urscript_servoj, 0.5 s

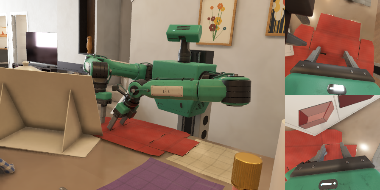R joints 99 13 -94 77 -83 88 -134, 659 4 972, 6 3 -100, 30 -95 -1, 50. L joints 98 37 -99 109 98 -53 -6, 566 25 938, 12 -51 -85, -97 -23 0, 80. Torso joints 549. Base. Camera 1220 814 1286, -70 -68 -20, -70 71 6
servoj([1.7365, 0.2343, -1.6335, 1.3420, -1.4550, 1.5302, -2.3437]) # right
rq_move(139) # right
servoj([1.7107, 0.6376, -1.7235, 1.8944, 1.7103, -0.9245, -0.1127]) # left
rq_move(71) # left
set_torso([0.549])
set_base([0.000, 0.000, 0.0000])

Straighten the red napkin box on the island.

servoj([1.7365, 0.2323, -1.6329, 1.3353, -1.4535, 1.5319, -2.3484]) # right
servoj([1.6963, 0.6285, -1.7394, 1.8886, 1.6871, -0.9161, -0.1062]) # left
rq_move(70) # left
set_torso([0.548])
